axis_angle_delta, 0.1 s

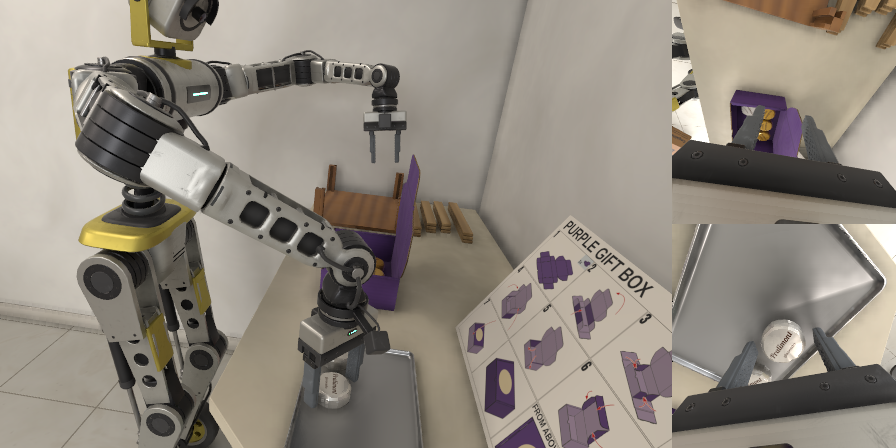R 472 -384 868, 0 0 -100, -64 -77 0, 74. L 522 236 1091, 14 -17 -98, 99 0 14, 51. Base. Camera 487 -885 1311, -7 93 -35, 99 11 10

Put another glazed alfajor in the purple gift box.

right position: 0.0 0.0 -0.3; rotation: -0.49 -0.87 0.00 0.5; gripper: 5.3
left position: 0.0 0.0 0.0; rotation: -0.84 -0.37 -0.39 0.1
